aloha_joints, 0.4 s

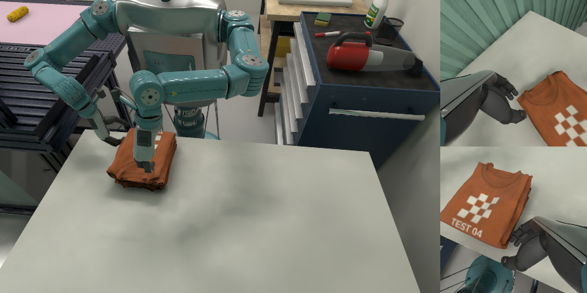R joints 64 48 -61 116 81 -79 74, 404 -112 69, -59 46 -67, 77 7 -63, 37, tips 15 21 124, 21 72 125, 4 73 125. L joints 102 20 -80 76 81 -91 62, 571 73 187, -41 -13 -90, -90 -7 42, 37, tips 15 -20 125, 21 -73 125, 4 -72 125. Torso joints 243. Base. Camera 968 343 751, -63 -11 -77, -18 98 1
[1.785, 0.350, -1.396, 1.326, 1.411, -1.582, 1.090, 0.39, 0.015, -0.020, 0.125, 0.021, -0.073, 0.125, 0.004, -0.072, 0.125, 1.115, 0.834, -1.064, 2.018, 1.410, -1.385, 1.290, 0.38, 0.015, 0.021, 0.124, 0.021, 0.072, 0.125, 0.004, 0.073, 0.125, 0.243, 0.000, 0.000, 0.000]

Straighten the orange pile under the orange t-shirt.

[1.788, 0.353, -1.394, 1.331, 1.413, -1.586, 1.091, 0.50, 0.015, -0.013, 0.125, 0.021, -0.081, 0.125, 0.004, -0.080, 0.125, 1.114, 0.843, -1.060, 2.018, 1.417, -1.385, 1.281, 0.52, 0.015, 0.013, 0.124, 0.021, 0.083, 0.125, 0.004, 0.081, 0.125, 0.243, 0.000, 0.000, 0.000]
